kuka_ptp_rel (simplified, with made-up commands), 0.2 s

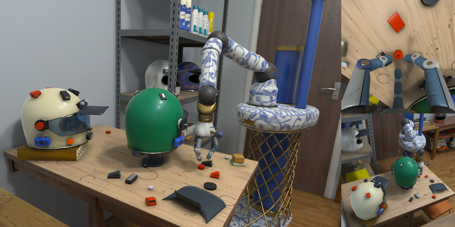R joints 23 61 37 97 127 -41 -98, 544 34 58, 0 1 -100, 77 -64 0, 34, tips 0 -25 147, 22 13 147, -22 12 147. Torso joints 587. Base. Camera 1253 650 429, -63 -74 -21, -77 64 5

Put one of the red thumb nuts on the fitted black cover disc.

PTP_REL {A1 -0.34, A2 0.89, A3 -0.50, A4 -0.42, A5 -0.55, A6 0.52, A7 0.30}
GRIP(34.6)
